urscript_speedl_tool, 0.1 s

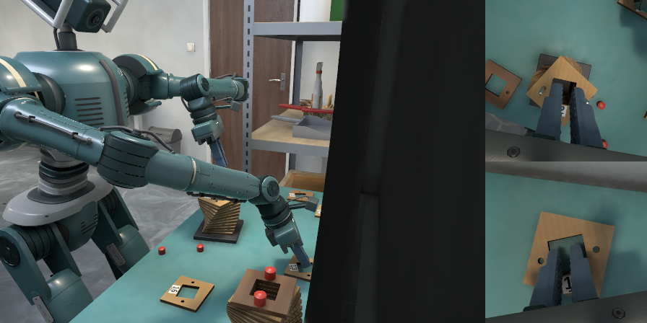R 151 473 700, 50 86 2, 3 0 -100, 10. L -52 292 878, 33 94 -5, -17 1 -99, 10. Base. Camera 1281, 0 31 95, 100 -1 0

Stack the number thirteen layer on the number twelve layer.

speedl(in_tool([-0.010, 0.001, 0.017, 0.00, 0.00, 0.00]), a=5) # right
rq_move(231) # right
speedl(in_tool([0.134, -0.095, 0.118, 0.01, 0.01, -0.04]), a=5) # left
rq_move(232) # left
set_base([0.000, 0.000, 0.00])
